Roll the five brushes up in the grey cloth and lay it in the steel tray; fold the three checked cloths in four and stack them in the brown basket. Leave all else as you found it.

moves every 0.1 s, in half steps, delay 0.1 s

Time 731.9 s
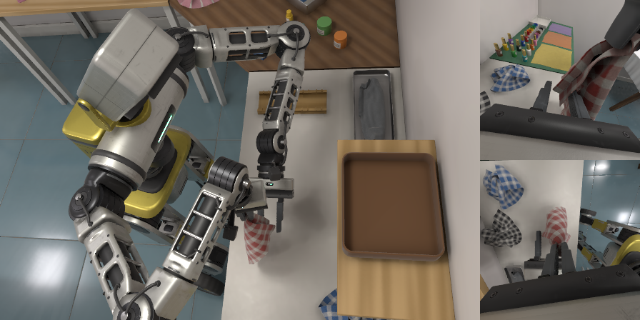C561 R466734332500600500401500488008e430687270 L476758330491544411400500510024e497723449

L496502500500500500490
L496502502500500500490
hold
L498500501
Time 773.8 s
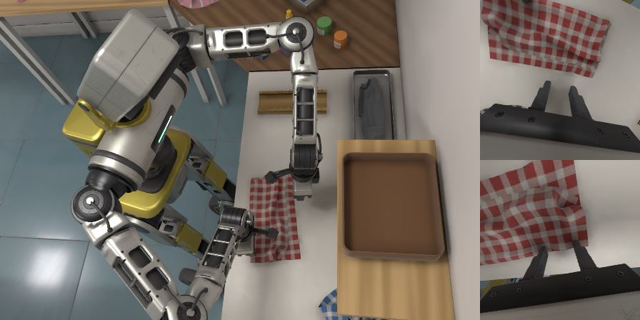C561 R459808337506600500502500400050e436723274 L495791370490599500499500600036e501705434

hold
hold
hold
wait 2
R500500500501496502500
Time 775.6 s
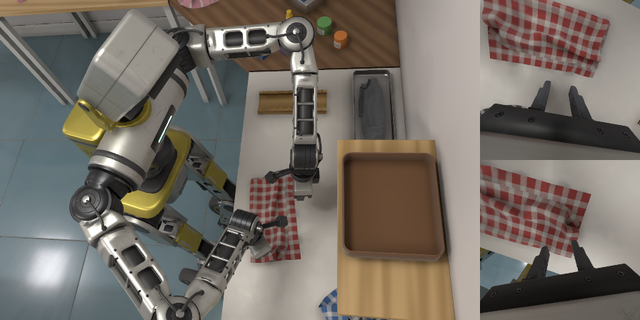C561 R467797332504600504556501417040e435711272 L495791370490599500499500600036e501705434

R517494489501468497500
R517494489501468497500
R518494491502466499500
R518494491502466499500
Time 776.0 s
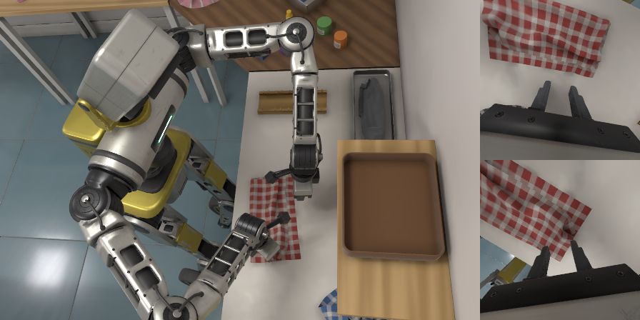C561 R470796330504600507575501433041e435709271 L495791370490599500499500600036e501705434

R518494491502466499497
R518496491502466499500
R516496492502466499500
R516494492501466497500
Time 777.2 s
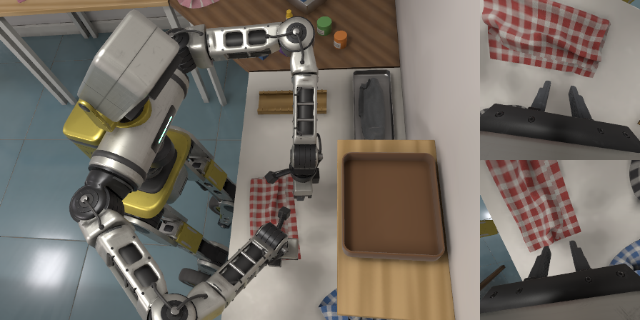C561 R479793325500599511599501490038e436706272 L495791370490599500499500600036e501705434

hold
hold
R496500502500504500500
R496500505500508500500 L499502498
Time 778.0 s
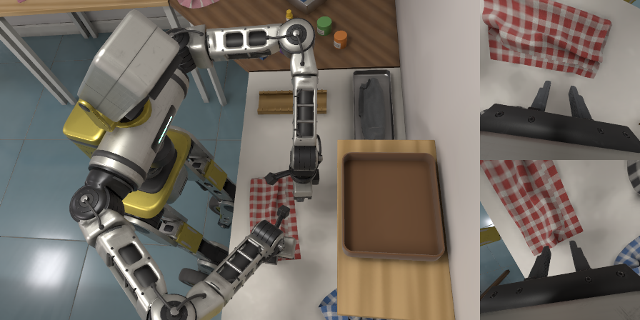C561 R477793327502599510598500478038e436706272 L495792369490599500499499600036e501705433

R481500519502534499500 L497506490500498500500
R479500520500536500500 L497506490
R479502520500536500500e505502504 L497506490499498498500
R479502520500536500500e504502503 L495506491
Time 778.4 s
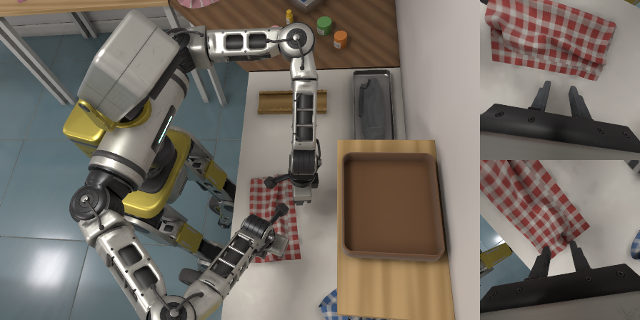C561 R473793332506599510587500451038e435707271 L494793366490600500498500600036e501706431

R479500520502536499500e505502504 L495506491
R479500520502536499500e501510502 L495508491500498500500
R478500518500536500500e501514502 L497506490
R478502518500536500500e505512504 L497506490
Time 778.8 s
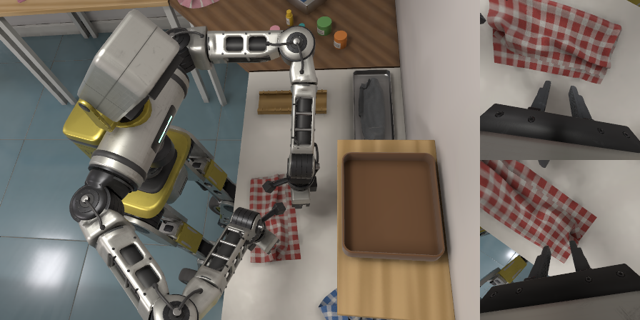C561 R468793335508599509573500432038e436708272 L493795365490600500497500600036e501707429

R480504522500536500500 L495508491
R482504525500536500500 L495508491499498498500
R482508530500536500500 L495510491
R484512533500536500500 L494512492
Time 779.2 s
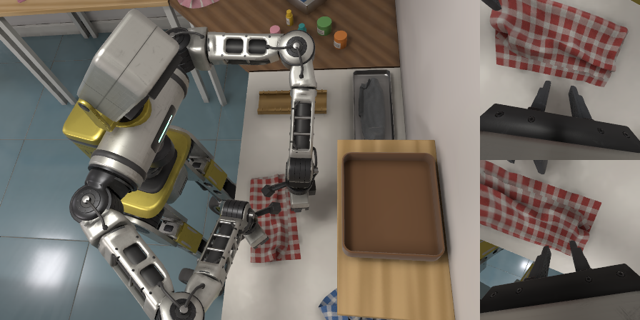C561 R464795341511599505549499413038e438713274 L492797362491600500496500600036e501709427

R487516541501536502500 L492514493501500497500
R489520544501536502500 L492516493
R491522543500534500500 L492516493499500498500
R491520543500532500500e525532539 L494516492499500498500
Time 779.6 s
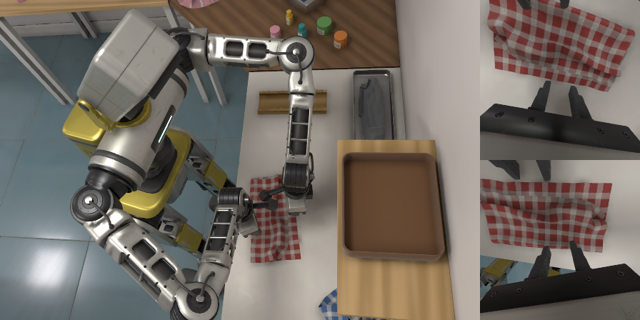C561 R461799350511599503524500403038e444721282 L490800361493600500496500600036e500711424

R492518536500528500500e521526536 L494514494501500497500
R493514529500524500500 L495510496501500497500
R495510521501516502500 L496506497
R496506514501510502500 L496504497
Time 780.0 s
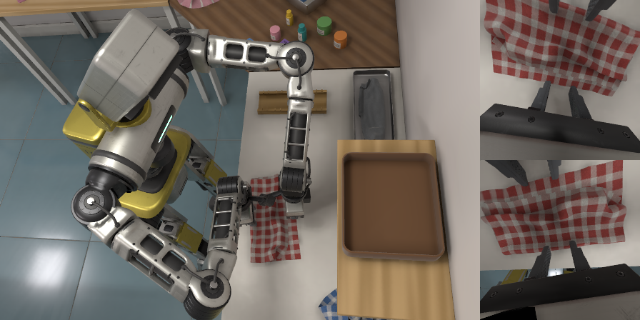C561 R460802357511599501507500400038e447725287 L489802360494600500496500600036e500712422

hold
hold
hold
R500502500 L500502500e500492496
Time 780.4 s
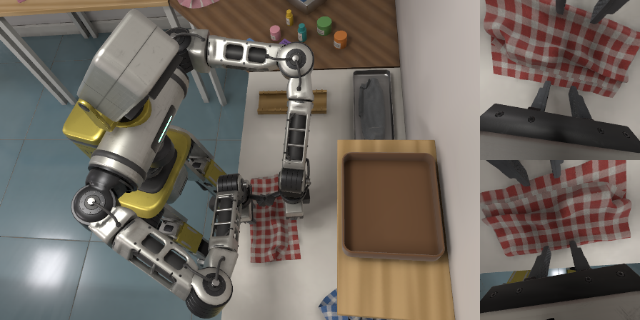C561 R459802358511599501504500400038e447726289 L489803359494600500496500600036e500712422

R500504500 L500504500e500492496
R500506500 L500506500e499502498
R500508500 L498508501499500498500
R498512501 L498512501
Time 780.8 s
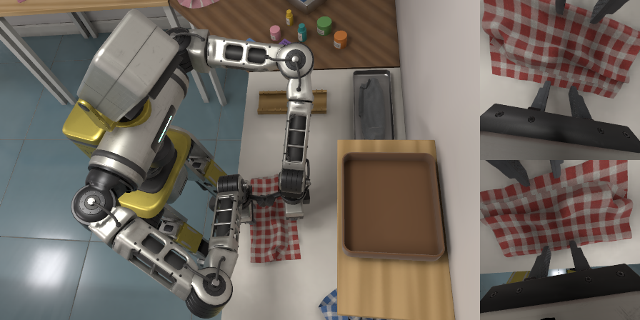C561 R459803358511599501504500400038e447727289 L489804360494600500496500600036e500712421

R498514501 L498514501
R500512500 L499512498
R500510500498500501500 L499510498
R498508501 L498508501
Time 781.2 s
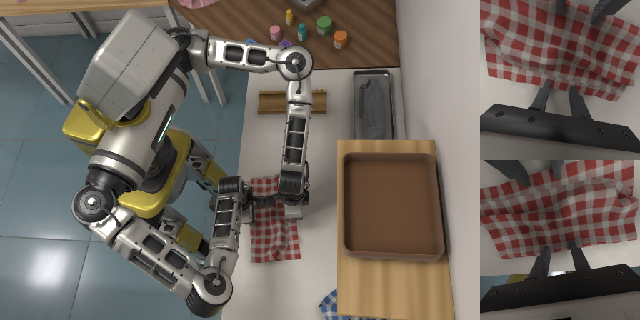C561 R459806358511599501504500400038e447728289 L489806359495600500496500600036e499713421

R498504501500500500497
R500502500500500500496 L500502500
hold
hold
hold
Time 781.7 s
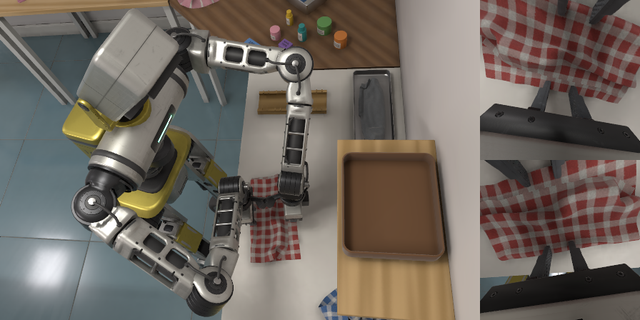C561 R459807358510599500504500400034e447729290 L489807359495600500496500600036e499714420

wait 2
R500500500500500500503 L500502500
R500502500 L500504500
R500502500500500500497 L500506500
R500502500 L500506500
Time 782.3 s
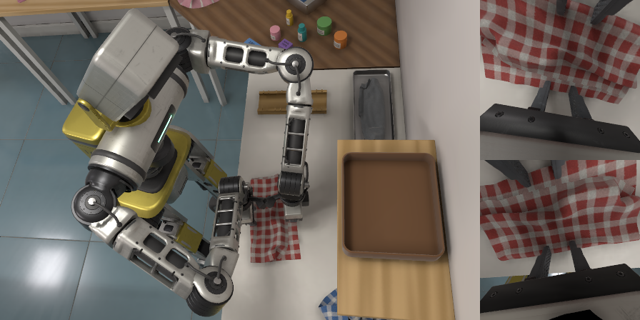C561 R459807358510599500504500400037e447729290 L489808359495600499496500600036e499714420

L500506500
R500502500 L500506500
R500502500500500500497 L500508500500500500496
R502502499
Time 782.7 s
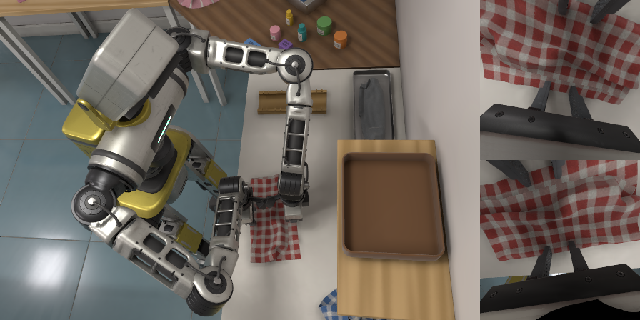C561 R459807358510599500504500400030e447729290 L489808359495600500496500600033e499715420

R502502499 L499506503
hold
R500502500500500500497 L500506500500500500496
R500502500500500500496
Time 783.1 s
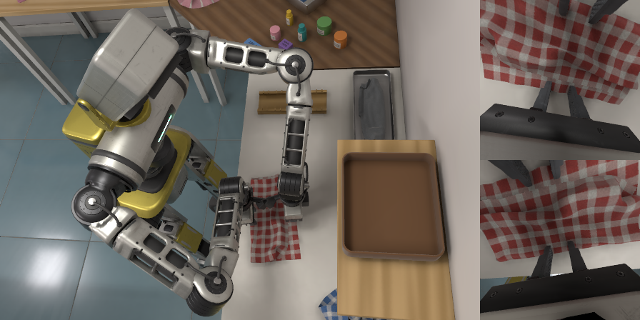C561 R459808358510599500504500400027e447729290 L489808359495600500496500600029e499715420

hold
hold
R502502499500500500497 L498504501500500500497
R502502499500500500509
R500502500 L499506503
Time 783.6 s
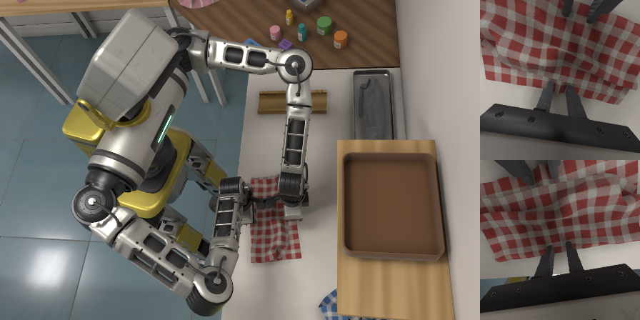C561 R459808358510599500504500400024e447730290 L489808359496600500496500600026e499715420

hold
R500502500500500500496 L498506501501500502496
hold
hold
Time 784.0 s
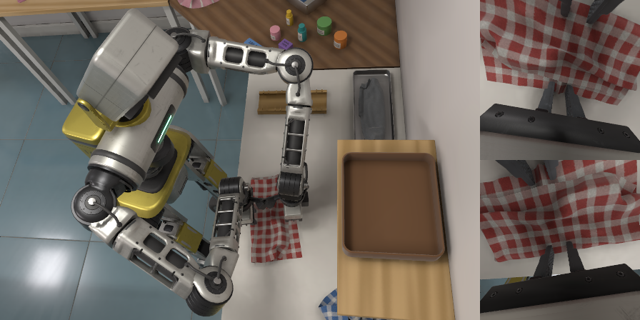C561 R459808358510599500504499400025e447730290 L489808359496600500496500600022e499715420

R500504500
R500504500500500500496 L499506503500500500496
hold
hold
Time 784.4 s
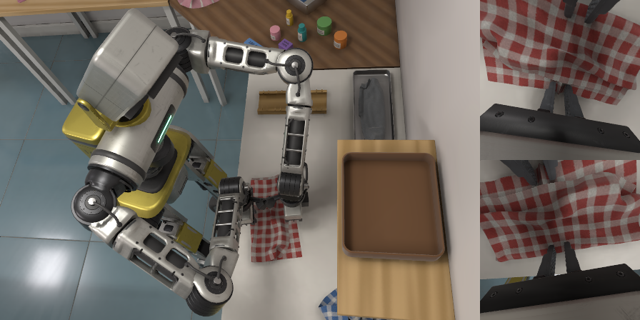C561 R459808358510599500504500400018e447730290 L489808359496600500496500600018e499715420

hold
R502502499500500500497 L500506500501500502497
hold
hold
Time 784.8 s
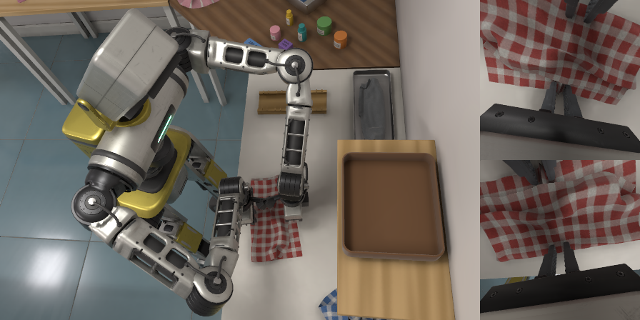C561 R459808358510599500505500400015e447730290 L489808359495600500496500600015e499715420

hold
R500504500500500500496 L499506503500500500496
hold
hold
R499502498
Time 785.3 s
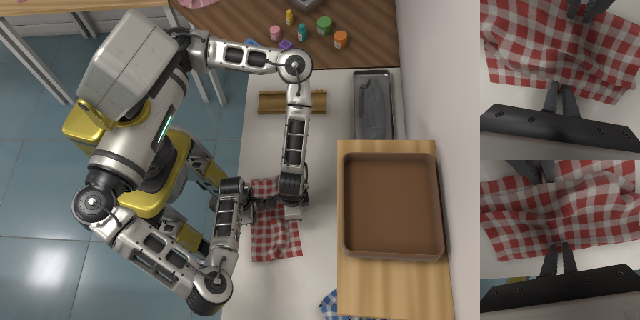C561 R459808358511599500504500400011e447730290 L489808359496600500496500600011e499715420

R499502498500500500497 L501506502501500502497
R502504499 L499506503501500502506
hold
hold
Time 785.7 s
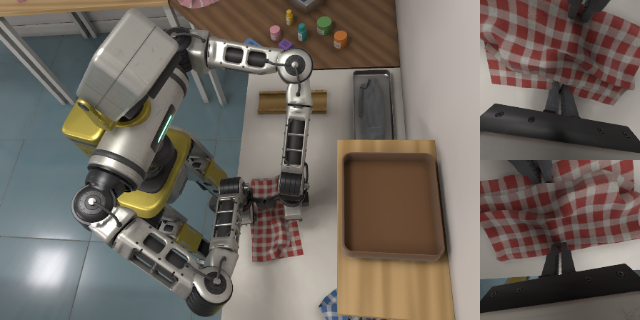C561 R459808358510599500505500400007e447730290 L489808359495600500496500600007e499715420

R500502500500500500495 L501506502500500500495
hold
hold
R500504500 L499506503
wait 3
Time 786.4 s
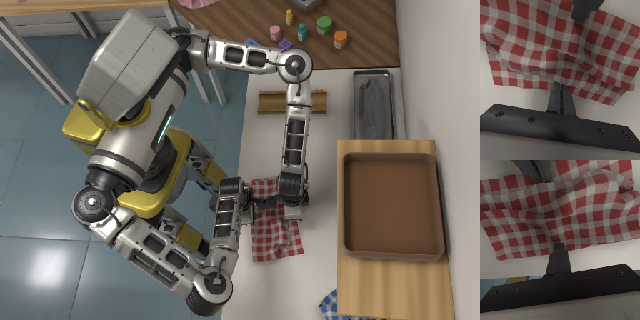C561 R459808358511599500504500400000e447730290 L489808359496600499496501600002e499715420

hold
R500502500
hold
hold
R500504500
hold
hold
L499508503
R500502500
L499506503
hold
R500504500
hold
hold
R500502500
L499508503
hold
R502504499 L499506503
hold
hold
hold
R500502500
hold
L499508503
R500504500
L499506503
hold
hold
R500502500
hold
hold
hold
R502504499
hold
R500502500
L499508503
hold
R500504500
L499506503
hold
hold
R500502500
hold
hold
hold
R502504499
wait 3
R500498500500500500507
R500494500500500500510
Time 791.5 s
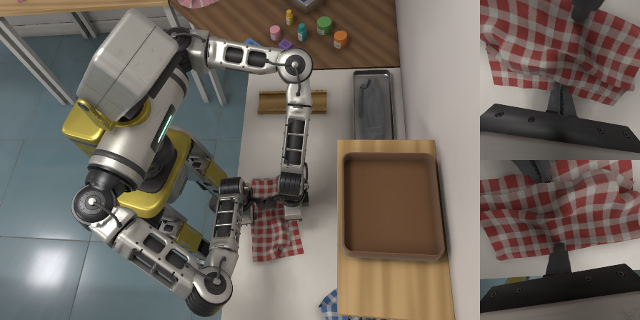C561 R459808358510599500505500400000e447730290 L489808359496600499496501600002e499715420

R502488499
R502484499500500500525
R503488501
R503494501500500500525
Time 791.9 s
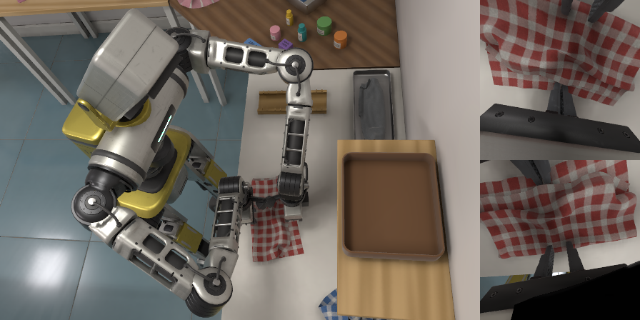C561 R459806358510599500505500400035e447729289 L489808359496600499496500600002e499715420

hold
hold
hold
R502500499500500500506
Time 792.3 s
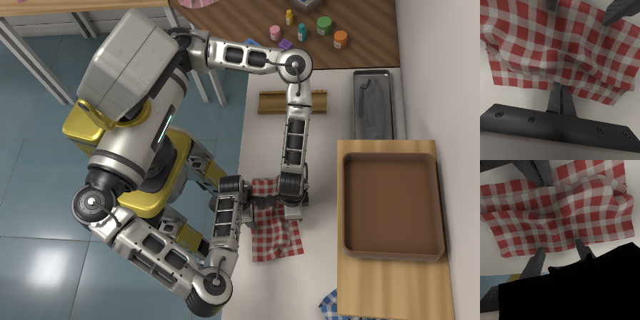C561 R460805358510599500505500400060e447728289 L489808359496600499496500600002e499715420

R502504499
R501510502
R501514502
R500512500
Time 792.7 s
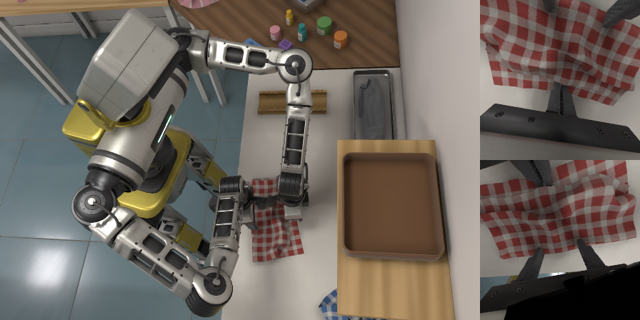C561 R460807358510599500504500400066e447729290 L489808359496600499496500600002e499715420

hold
hold
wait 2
R502504499
hold
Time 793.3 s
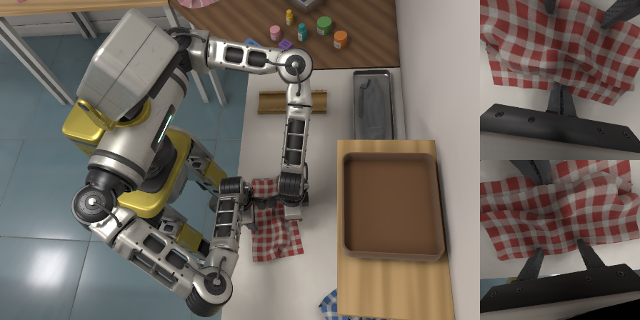C561 R460807358510599500505500400066e447730290 L489808359496600499496500600002e499715420

hold
R500502500
R500504500
R500504500500502500495
hold
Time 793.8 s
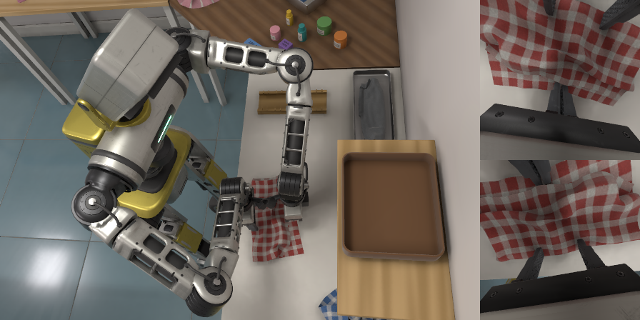C561 R460808358511599500504500400063e446730290 L489808359496600499496501600002e499715420

R500504500500500500500
hold
R500506500500500500496
hold
R500504500
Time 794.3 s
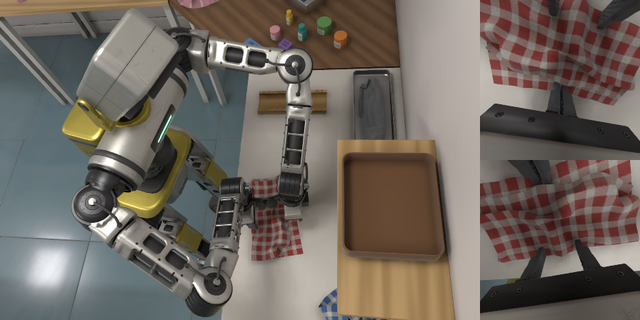C561 R460808358511599501504500400057e446730290 L489808359496600499496501600002e499715420

hold
R500504500500500500495
hold
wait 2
R500506500500500500496
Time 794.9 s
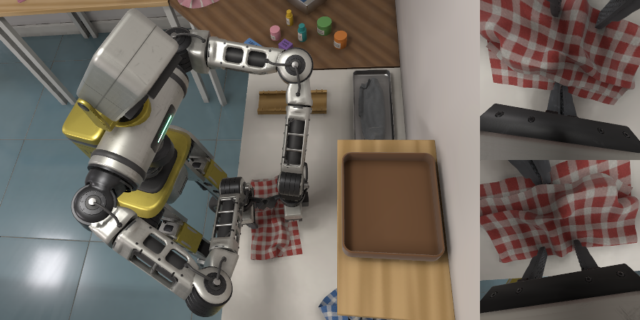C561 R460808358511599500504500400052e446730290 L489808359496600499496501600002e499715420

hold
hold
R500504500
R500504500500500500496
hold
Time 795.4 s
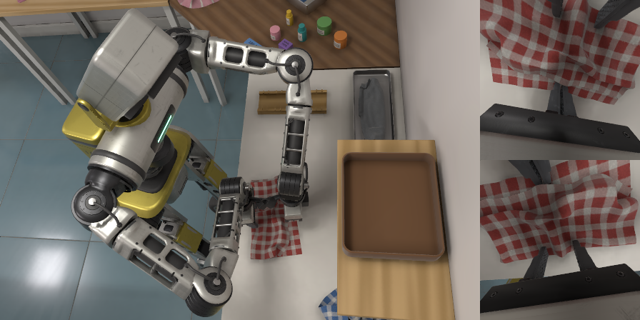C561 R460808358511599500504500400049e446730290 L489808359496600499496501600002e499715420

hold
hold
R500504500500500500496
hold
R499506498
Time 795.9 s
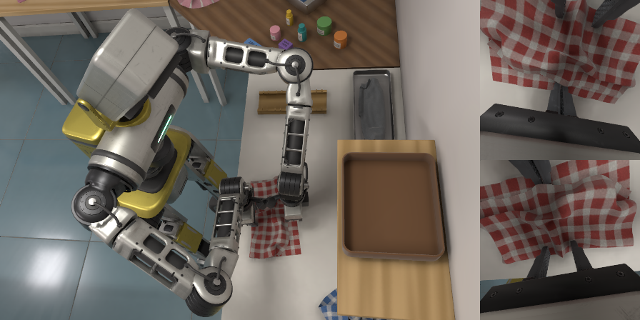C561 R460808358511599501504500400041e446730290 L489808359496600499496501600002e499715420

hold
R499504498499500503495
hold
R500506500500500500500
hold
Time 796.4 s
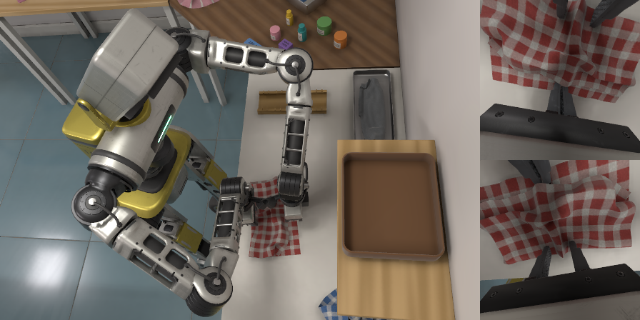C561 R460808358510599500504500400036e447730290 L489808359496600499496501600002e499715420

R500504500500500500496
hold
R500506500
hold
R499506498500500500496
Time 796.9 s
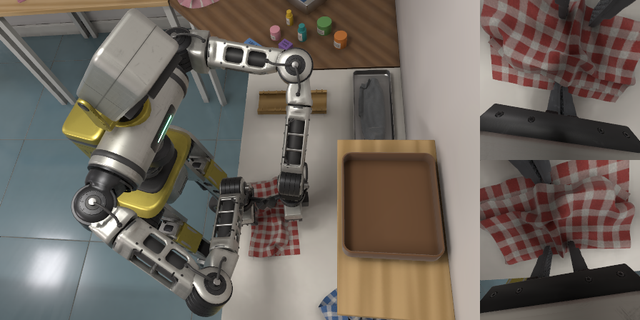C561 R460808358511599500504500400032e446730290 L489808359496600499496501600002e499715420

hold
hold
hold
R500506500500500500495
hold
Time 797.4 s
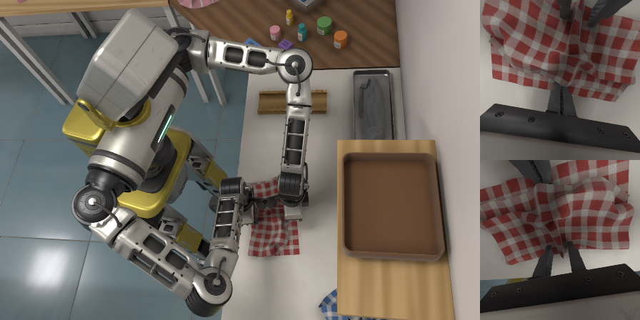C561 R460808358511599501504500400028e446730290 L489808359496600499496501600002e499715420

hold
hold
R499506498498500501496
hold
hold
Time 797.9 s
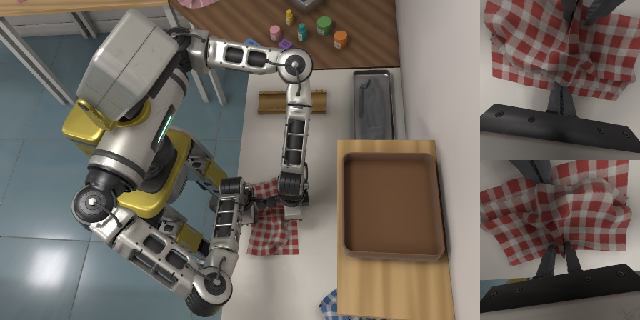C561 R460808358511599500504500400020e446730290 L489808359496600499496501600002e499715420

hold
R499504498500500500496 L499508503
R499506498
hold
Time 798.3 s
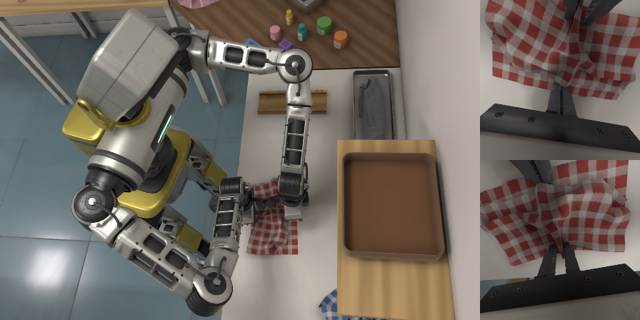C561 R460808358511599500505500400016e446730290 L489808359496600499496501600002e499715420

hold
R499506498501502502495
hold
hold
hold
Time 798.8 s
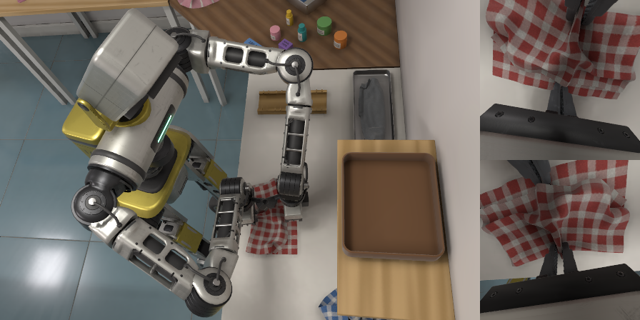C561 R460808358511599501504500400011e446731290 L489808359496600499496501600002e499715420

R500506500498500501497
hold
hold
hold
R499506498500500500495
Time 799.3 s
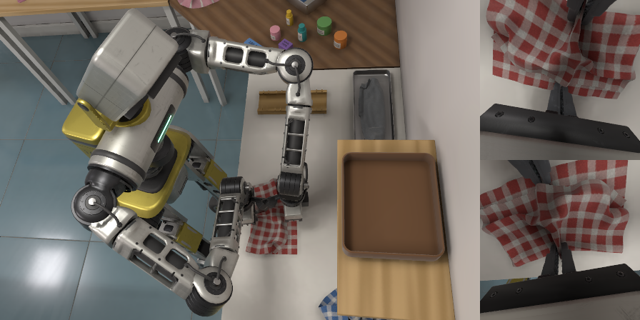C561 R460808358510599500504500400008e447731290 L489808359496600499496500600002e499715420

hold
hold
R500506500
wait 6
R500502500 L499504503
R500500500 L499500503
R500492500 L498492501
